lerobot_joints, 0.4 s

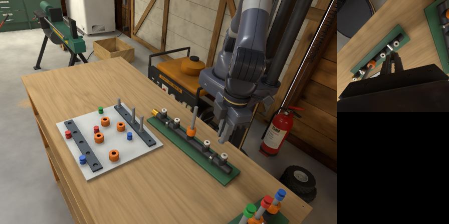R joints -38 44 72 0 64 58, 471 318 138, 0 -1 -100, 34 94 -1, 11. Torso joints 520. Base. Camera 928 588 577, -53 -60 -60, -79 60 10
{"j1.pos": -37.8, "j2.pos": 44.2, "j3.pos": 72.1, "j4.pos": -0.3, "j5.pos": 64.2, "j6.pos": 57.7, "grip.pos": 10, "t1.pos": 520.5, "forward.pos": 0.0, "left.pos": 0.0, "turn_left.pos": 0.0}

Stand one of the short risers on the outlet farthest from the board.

{"j1.pos": -39.9, "j2.pos": 47.5, "j3.pos": 71.7, "j4.pos": 0.2, "j5.pos": 61.3, "j6.pos": 55.1, "grip.pos": 7, "t1.pos": 520.5, "forward.pos": 0.0, "left.pos": 0.1, "turn_left.pos": 0.0}
